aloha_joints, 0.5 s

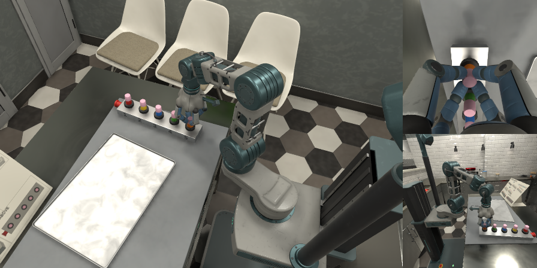R joints 26 9 -7 127 0 59 -73, 431 -225 108, 0 0 -100, 79 61 0, 17, tips 0 -19 156, 19 0 156, 0 17 157, -18 0 157. Torso joints 583. Base. Camera 228 496 993, 13 -59 -79, -96 -28 5
[0.447, 0.160, -0.118, 2.225, -0.002, 1.032, -1.265, 0.11, 0.000, -0.019, 0.156, 0.019, 0.000, 0.156, 0.000, 0.017, 0.157, -0.018, 0.000, 0.157, 0.583, 0.000, 0.000, 0.000]

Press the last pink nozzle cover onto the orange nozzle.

[0.448, 0.159, -0.133, 2.208, -0.001, 1.069, -1.266, 0.37, 0.000, -0.042, 0.156, 0.041, 0.000, 0.157, 0.000, 0.043, 0.157, -0.043, 0.000, 0.156, 0.583, 0.000, 0.000, -0.001]
